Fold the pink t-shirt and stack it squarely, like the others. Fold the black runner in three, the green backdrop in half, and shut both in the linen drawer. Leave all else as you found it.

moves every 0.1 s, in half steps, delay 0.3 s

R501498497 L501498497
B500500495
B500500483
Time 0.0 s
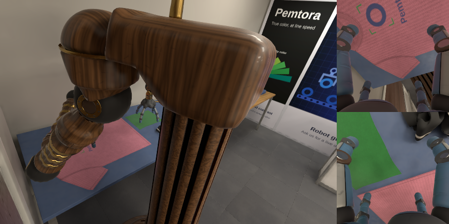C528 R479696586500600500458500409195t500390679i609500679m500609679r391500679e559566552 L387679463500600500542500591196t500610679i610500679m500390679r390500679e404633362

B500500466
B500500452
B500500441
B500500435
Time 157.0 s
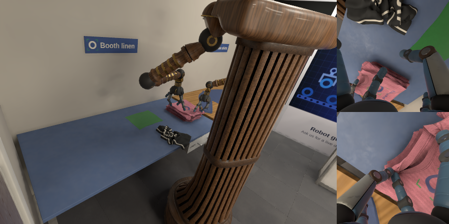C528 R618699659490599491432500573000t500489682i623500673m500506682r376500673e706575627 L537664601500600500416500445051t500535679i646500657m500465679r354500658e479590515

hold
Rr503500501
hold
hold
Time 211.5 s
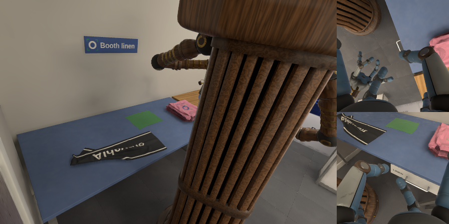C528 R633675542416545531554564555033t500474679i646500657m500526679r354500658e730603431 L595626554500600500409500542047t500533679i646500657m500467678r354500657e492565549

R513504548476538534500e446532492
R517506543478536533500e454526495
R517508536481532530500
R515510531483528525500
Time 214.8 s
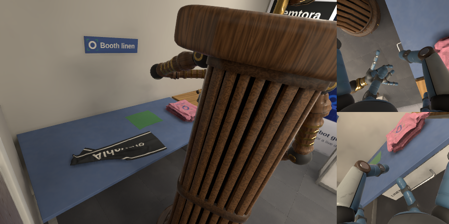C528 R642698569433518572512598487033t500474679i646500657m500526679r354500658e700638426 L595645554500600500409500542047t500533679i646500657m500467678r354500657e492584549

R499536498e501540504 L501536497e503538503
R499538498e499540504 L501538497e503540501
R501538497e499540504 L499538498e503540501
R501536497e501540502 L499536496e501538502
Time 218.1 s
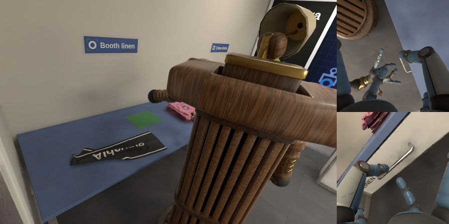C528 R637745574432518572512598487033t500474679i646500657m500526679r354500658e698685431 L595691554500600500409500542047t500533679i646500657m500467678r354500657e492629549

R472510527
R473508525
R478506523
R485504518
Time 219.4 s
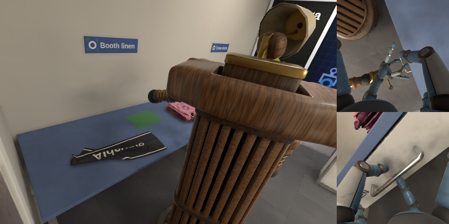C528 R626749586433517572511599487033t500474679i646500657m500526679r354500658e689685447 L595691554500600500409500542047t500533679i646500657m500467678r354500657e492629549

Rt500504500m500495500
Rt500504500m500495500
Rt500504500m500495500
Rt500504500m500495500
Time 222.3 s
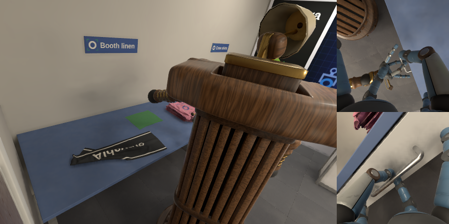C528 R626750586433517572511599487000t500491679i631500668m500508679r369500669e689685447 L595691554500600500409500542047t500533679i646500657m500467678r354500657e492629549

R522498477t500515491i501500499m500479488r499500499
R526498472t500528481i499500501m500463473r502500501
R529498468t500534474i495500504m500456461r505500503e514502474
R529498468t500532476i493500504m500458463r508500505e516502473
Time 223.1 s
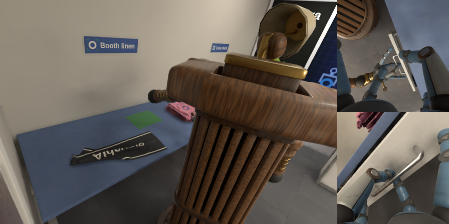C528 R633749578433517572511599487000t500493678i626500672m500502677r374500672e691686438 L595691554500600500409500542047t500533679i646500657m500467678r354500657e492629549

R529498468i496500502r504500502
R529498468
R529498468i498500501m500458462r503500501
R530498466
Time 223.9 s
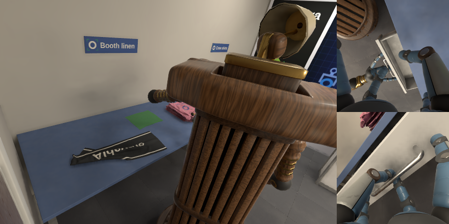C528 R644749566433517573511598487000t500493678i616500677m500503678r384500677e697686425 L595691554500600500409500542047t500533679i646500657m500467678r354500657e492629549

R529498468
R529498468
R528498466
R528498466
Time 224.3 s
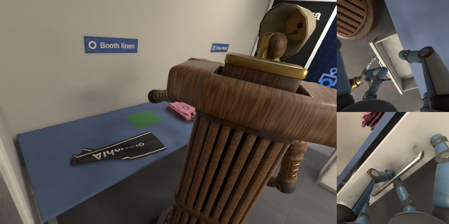C528 R650749560433517572511598487000t500493678i616500677m500503678r384500677e700685419 L595691554500600500409500542047t500533679i646500657m500467678r354500657e492629549

R529498468e519492482
R529500468t500531476e519490482
R529500468
R525498470
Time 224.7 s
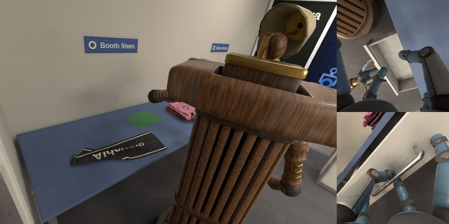C528 R656749554433517573511598487000t500493678i616500677m501503678r384500677e703684414 L595691554500600500409500542047t500533679i646500657m500467678r354500657e492629549

R522498473
R518498479
R512498485
R507498491
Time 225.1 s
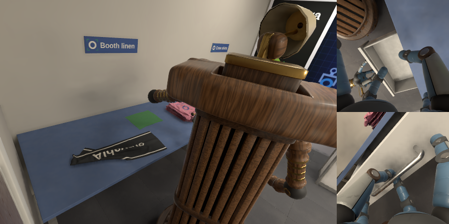C528 R661749548433517572511598487000t500493678i616500677m501503678r384500677e706682409 L595691554500600500409500542047t500533679i646500657m500467678r354500657e492629549

hold
hold
R504500492
R509500488
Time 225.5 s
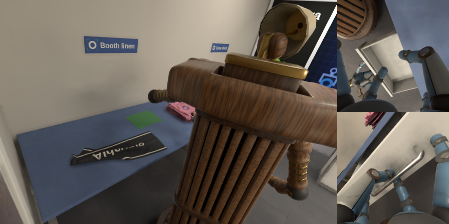C528 R663749546433517572511599487000t500493678i616500677m501503678r384500677e707681407 L595691554500600500409500542047t500533679i646500657m500467678r354500657e492629549

R514498485
R517498481
R520500478
R523500475
R522498473
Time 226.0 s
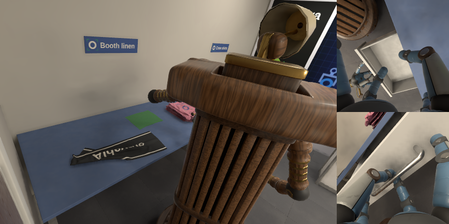C528 R665749544433517572511599487000t500493678i616500677m501503678r384500677e708681405 L595691554500600500409500542047t500533679i646500657m500467678r354500657e492629549

R522498473
R523500475
R523498475
R523498475
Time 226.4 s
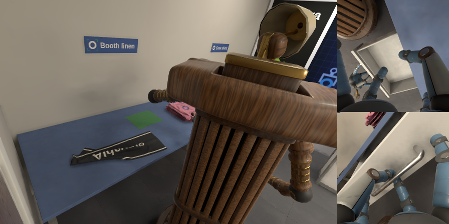C528 R669749540433517572511599487000t500493678i616500677m501503678r384500677e709679402 L595691554500600500409500542047t500533679i646500657m500467678r354500657e492629549

R523498475
R519498476
R518498479
R513498483
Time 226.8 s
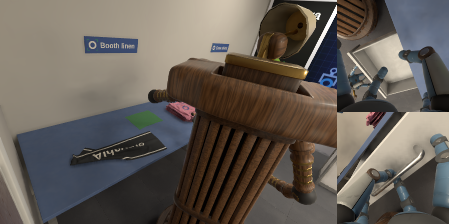C528 R673749536433517572511599487000t500493678i616500677m502503678r384500677e710678399 L595691554500600500409500542047t500533679i646500657m500467678r354500657e492629549

R510500488
hold
R502498495
hold
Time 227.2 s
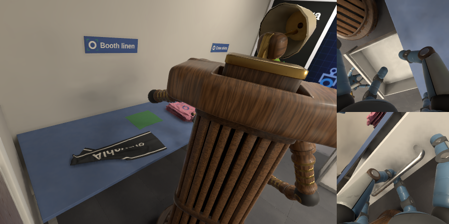C528 R676749532433517572511599487000t500493678i616500677m502503678r384500677e711677396 L595691554500600500409500542047t500533679i646500657m500467678r354500657e492629549

hold
R506498492
R510498488
R514498485
R514500485
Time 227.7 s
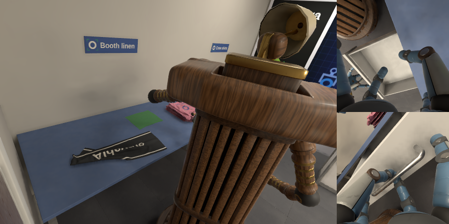C528 R677749531433517572511599487000t500493678i616500677m502503678r384500677e711677396 L595691554500600500409500542047t500533679i646500657m500467678r354500657e492629549

R514500485e511494496
R514498485
R514498485
R514498485
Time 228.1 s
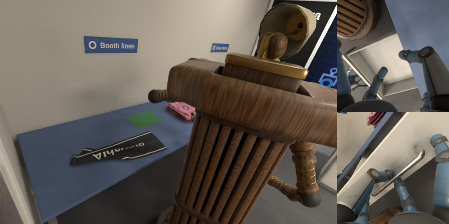C528 R679749529433517572511599487000t500493678i616500677m502503678r384500677e713676394 L595691554500600500409500542047t500533679i646500657m500467678r354500657e492629549

R514498485
R512498485
R509500490
hold
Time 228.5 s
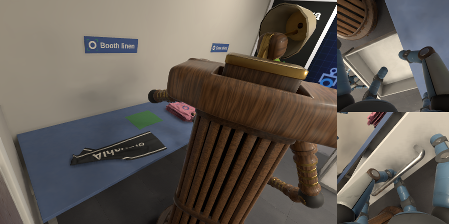C528 R681749526433517572511599487000t500493678i616500677m503503678r384500677e714675393 L595691554500600500409500542047t500533679i646500657m500467678r354500657e492629549

R503498497
hold
Rt500524483i508500496m497469473r492500496
Rt500508496i517500491m498491493r483500491
Rt500496501i520500488m498507501r483500490
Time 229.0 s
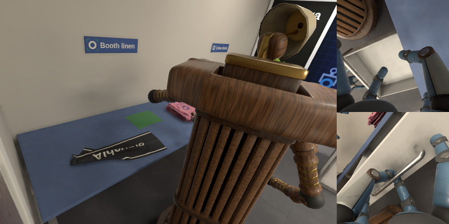C528 R683749525433517572511599487000t500493678i616500677m503503678r384500677e714675392 L595691554500600500409500542047t500533679i646500657m500467678r354500657e492629549

Rt500490501i516500489m498512501r484500489
Rt500486500i514500489m498516500r486500490
Rt500483500i510500492m499518500
Rt500483500i506500495m499519501r493500495
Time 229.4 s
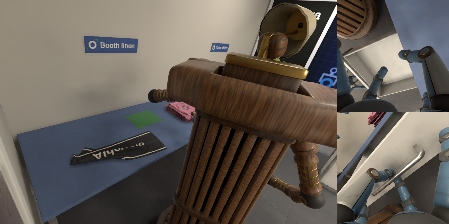C528 R683749525433517572511599487000t500490679i633500668m502507679r369500669e714675392 L595691554500600500409500542047t500533679i646500657m500467678r354500657e492629549

Rt500489500i504500497r496500497
Rt500495500
Rm500504500
hold
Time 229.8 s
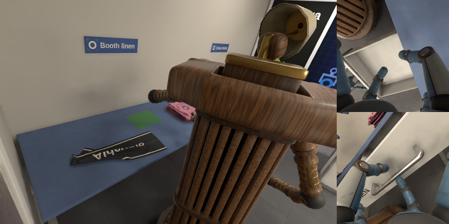C528 R683749525433517572511599487040t500469679i644500658m500529679r355500659e714675392 L596691554500600500409500542047t500533679i646500657m500467678r354500657e492629549

Rm500501500
R497498499
hold
hold
R500498500
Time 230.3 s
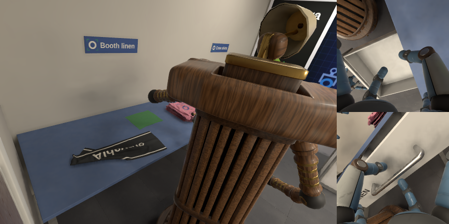C528 R683749525433517572511599487045t500468679i646500657m500532679r354500658e714675392 L596691554500600500409500542047t500533679i646500657m500467678r354500657e492629549

hold
hold
R497498499
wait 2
R500498500
hold
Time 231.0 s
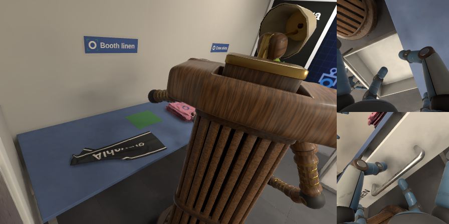C528 R683749525433517572511599487045t500468679i646500657m500532679r354500658e714675392 L596691554500600500409500542047t500533679i646500657m500467678r354500657e492629549

hold
R497498499
hold
hold
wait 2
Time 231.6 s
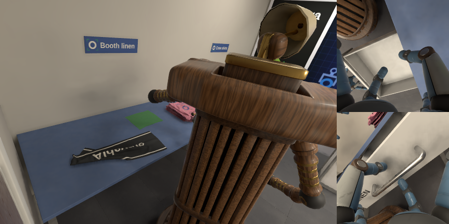C528 R682749525433517572511599487045t500468679i646500657m500532679r354500658e714675392 L596691554500600500409500542047t500533679i646500657m500467678r354500657e492629549

hold
R500500500
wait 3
R504498492
R512498485
R520496478
R524494472
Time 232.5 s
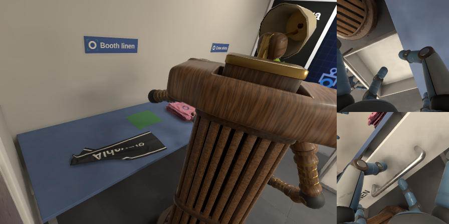C528 R682749525433517572511599487045t500468679i646500657m500532679r354500658e714675392 L596691554500600500409500542047t500533679i646500657m500467678r354500657e492629549

R525492468
R523488468
R517480471
R510474473
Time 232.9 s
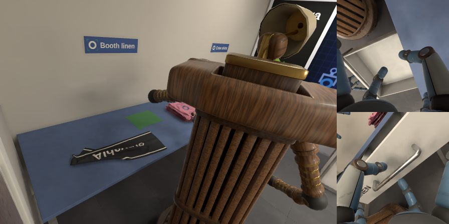C528 R687748520433517572511599487045t500468679i646500657m500532679r354500658e715673388 L596691554500600500409500542047t500533679i646500657m500467678r354500657e492629549

R503474480
R499480485
R497488492
hold
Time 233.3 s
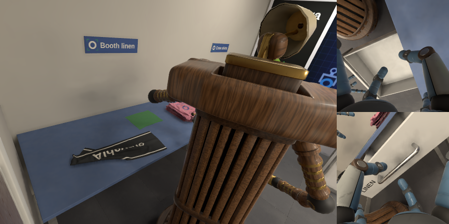C528 R690745515433517572511598487045t500468679i646500657m500532679r354500658e717670383 L596691554500600500409500542047t500533679i646500657m500467678r354500657e492629549

hold
R499500498
R499498498
R499492498e505492502 L499492498e503494501
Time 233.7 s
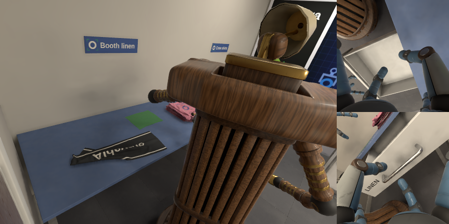C528 R690742513433517572511599487045t500468679i646500657m500532679r354500658e717669380 L596691554500600500409500542047t500533679i646500657m500467678r354500657e492629549

R499482498e506482504 L499482498e503484501
R499472498e501472504 L499472498e502472499
R499462498e499464504 L499462498e502462499
R500452500e501456502 L499452498e501456502
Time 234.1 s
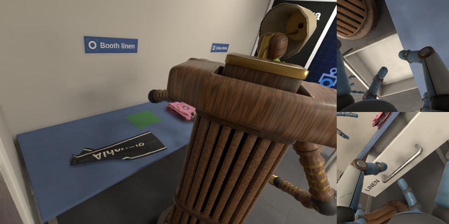C528 R690741513433517572511599487045t500468679i646500657m500532679r354500658e718668380 L596690554500600500409500542047t500533679i646500657m500467678r354500657e492629549

R500444500e504454499 L499444498e501452504
R499448498e503454497 L499448498e501454504
R499454498e503458501 L499456496e501458502
R497460499e499462504 L499462496e500460500
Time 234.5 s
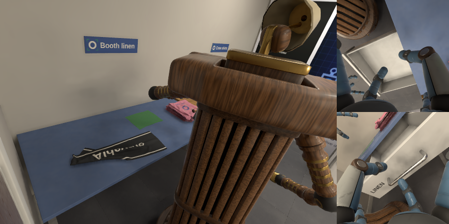C528 R690733513433517572511599487045t500468679i646500657m500532679r354500658e718660380 L596682554500600500409500542047t500533679i646500657m500467678r354500657e492621549

R497460499e499462504 L499460498e500460500
R499458498e501460502 L497458499e503460501
R500460500e501462504 L497460499e503460501
R500458500e501462502 L499460498e503460501
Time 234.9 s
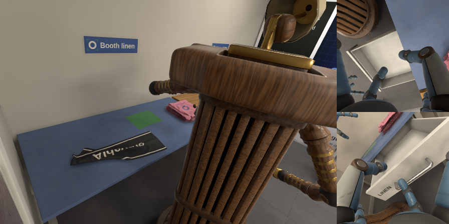C528 R690723513433517572511599487045t500468679i646500657m500532679r354500658e718650380 L596672554500600500409500542047t500533679i646500657m500467678r354500657e492612550

R499460498e499462503 L499460498e502462499
R499458498e501460502 L499456498e503460501
R497458499e501460502 L499458498e503460501
R497460499e499460504 L499460498e502460499
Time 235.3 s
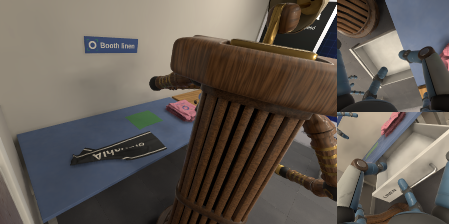C528 R690714513433517572511599487045t500468679i646500657m500532679r354500658e718642380 L596663554500600500409500542047t500533679i646500657m500467678r354500657e492603550

R499458498e499460504 L499460498e500458500
R499458498e501460504 L499458498e501458502
R499460498e501460504 L497460497e501460502
R499462498e499462504 L497464497e500462500
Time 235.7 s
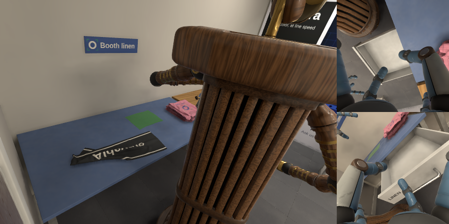C528 R690705513433517572511599487045t500468679i646500657m500532679r354500658e718633380 L596654554500600500409500542047t500533679i646500657m500467678r354500657e492594550

R499470498e496466508 L499470498e501466497
R497482499e496478508 L499482498e502478499
hold
hold
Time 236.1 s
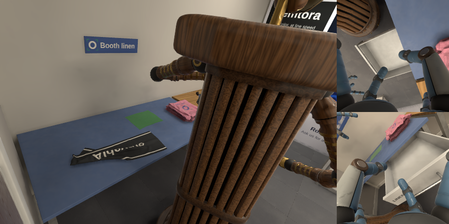C528 R690696513433517572511599487045t500468679i646500657m500532679r354500658e718622380 L596645554500600500409500542047t500533679i646500657m500467678r354500657e492583549

hold
hold
hold
hold
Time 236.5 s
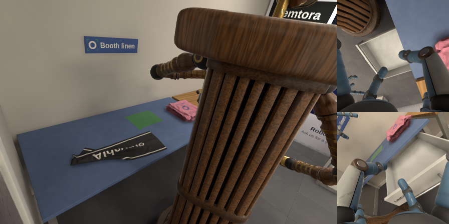C528 R690695513433517572511599487045t500468679i646500657m500532679r354500658e718621380 L596643554500600500409500542047t500533679i646500657m500467678r354500657e492582549

R495498498501498497500
R488496496504494494500
R483496493506488492500
R476496492504484488500
R469496490507482485500
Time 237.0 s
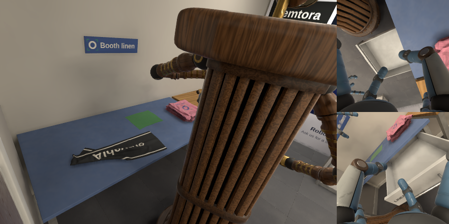C528 R689694513432517571514598489045t500468679i646500657m500532679r354500658e718621380 L596643554500600500409500542047t500533679i646500657m500467678r354500657e492582549

R464494488510478481500 L499498498
R462494484512472479500
R459496481513468476500
R454496478517464475500
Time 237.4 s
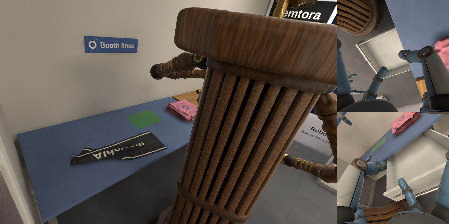C528 R684694511426521564523597495045t500468679i646500657m500532679r354500658e721620382 L596643554500600500409500542047t500533679i646500657m500467678r354500657e492582549

R452496473518460474500
R455496469520458474500
R456496467521454471500e546474539
R457498462523450470500e548470546
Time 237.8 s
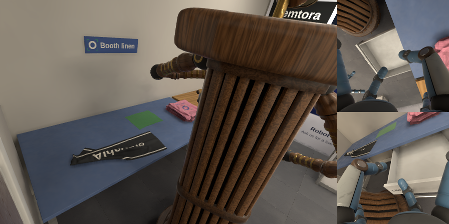C528 R674694506417529547540591515045t500468679i646500657m500532679r354500658e727617385 L596643554500600500409500542047t500533679i646500657m500467678r354500657e492582549

R461500461526446472500e545472550
R467500461528444473500e542474553
R471498461530442472500e542472557
R478500461533440473500e541468560
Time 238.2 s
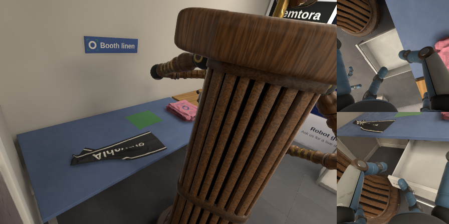C528 R664694498412542522548575545045t500468679i646500657m500532679r354500658e736611392 L596643554500600500409500542047t500533679i646500657m500467678r354500657e492582549

R484500461534438475500e538468565
R490498465532436476500e534468571
R494498472532434476500
R499496479532432478500
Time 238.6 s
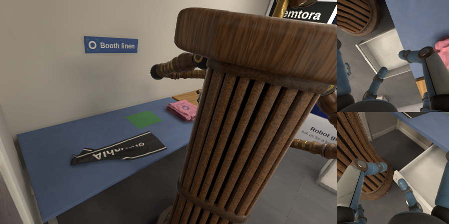C528 R659695489419558496532551580045t500468679i646500657m500532679r354500658e745605403 L596643554500600500409500542047t500533679i646500657m500467678r354500657e492582549

R501494485534432482500
R505492490534434482500
R507492495532434482500
R506488500531434485500
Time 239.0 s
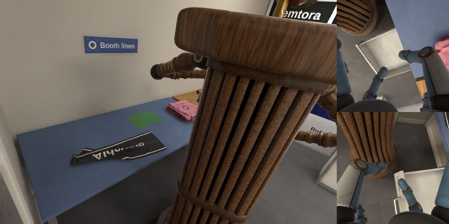C528 R659695483438575476492525597045t500468679i646500657m500532679r354500658e752597418 L596643554500600500409500542047t500533679i646500657m500467678r354500657e492582549

R505486509529436485500
R503484514529438487500
R500482517528440488500
R499480520526444489500
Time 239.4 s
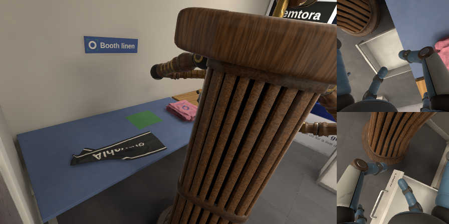C528 R661694482462588471447505585045t500468679i646500657m500532679r354500658e756590435 L596643554500600500409500542047t500533679i646500657m500467678r354500657e492582549

R495478523524448489500
R494478524522450490500
R492478524521452493500e490478555
R489478523519458493500
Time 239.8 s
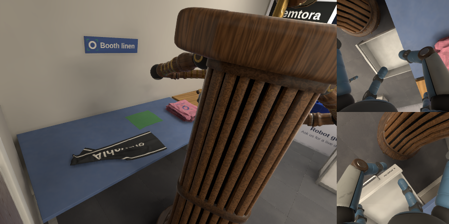C528 R662690487482596477415496553045t500468679i646500657m500532679r354500658e756582450 L596643554500600500409500542047t500533679i646500657m500467678r354500657e492582549

R488478521519462493500
R488478519517466494500
R489482517513470495500
R490484514511476496500
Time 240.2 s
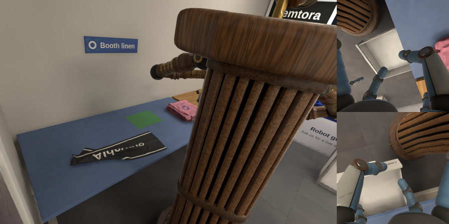C528 R661686493494599488402496520045t500468679i646500657m500532679r354500658e754577463 L595643554500600500409500542047t500533679i646500657m500467678r354500657e492582549

R489486510509480497500
R492490507508486497500
R495494504504492499500
R498496501502496499500
